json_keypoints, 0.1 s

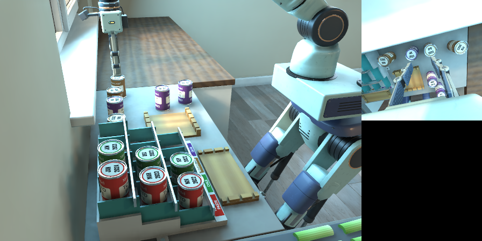R 620 -216 963, -1 1 -100, 2 -100 -1, 60. Base. Camera 635 792 1299, -20 -85 -48, -97 23 0
{"arm": {"points": [620.6, -217.3, 1082.5, 618.5, -176.0, 963.0, 620.5, -256.0, 962.1]}, "base": [0.0, 0.0, 0.000]}

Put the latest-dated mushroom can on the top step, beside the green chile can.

{"arm": {"points": [628.0, -247.5, 1066.5, 626.8, -206.7, 946.8, 628.7, -286.7, 946.2]}, "base": [0.0, -0.1, 0.000]}
